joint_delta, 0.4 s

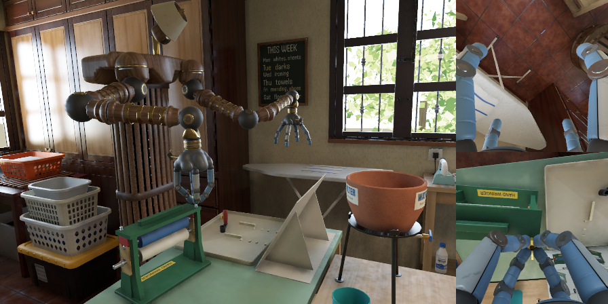R joints 74 82 -97 97 81 -84 -17, 640 -526 247, 0 0 -100, 75 66 0, 11, tips 0 -15 176, 15 0 176, 0 15 176, -15 0 176. L joints -14 66 75 100 -67 -108 13, 607 564 299, 0 0 -100, 4 -100 0, 195, tips 0 110 179, 110 0 179, 0 -110 179, -110 0 179. Torso joints 520. Base. Camera 1314 -1426 596, -50 85 -17, 86 51 -4

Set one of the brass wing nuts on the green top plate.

R500491494496491505501489t500515491i477501485m501478486r521500487 B500500500
